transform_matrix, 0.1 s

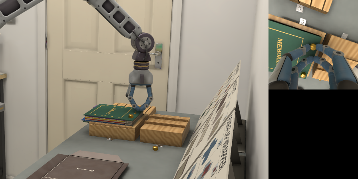R 602 -557 910, 0 0 -100, 34 -94 0, 12, tips 18 -14 146, 18 14 146, -18 6 143, -18 -6 143. Camera -889 -939 1304, 94 26 -21, 27 -96 4
matrix: 0.940 0.340 0.002 0.602 0.340 -0.940 0.002 -0.557 0.002 -0.001 -1.000 0.910; gripper: 0.012; thumb: 0.018 -0.014 0.146; index: 0.018 0.014 0.146; middle: -0.018 0.006 0.143; ring: -0.018 -0.006 0.143

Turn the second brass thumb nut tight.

matrix: 0.985 -0.175 0.002 0.602 -0.175 -0.985 0.000 -0.548 0.002 -0.001 -1.000 0.910; gripper: 0.000; thumb: 0.019 -0.004 0.141; index: 0.018 -0.001 0.140; middle: -0.018 -0.001 0.139; ring: -0.018 0.001 0.140
